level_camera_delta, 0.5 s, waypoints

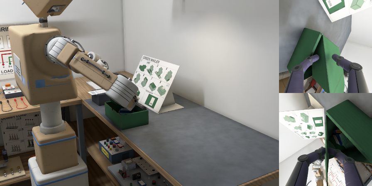R -54 521 1508, 2 34 94, -55 79 -28, 0, tips 0 -5 144, 0 12 145. L -117 543 1682, 56 58 -59, 60 -78 -19, 35, tips 0 26 146, 0 -26 147. Base. Camera 659, -1 30 95, 100 2 0

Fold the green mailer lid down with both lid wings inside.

R500500500500500500499t500522487i500468481 L502511501500499497501t500500500i500498501 B500500500
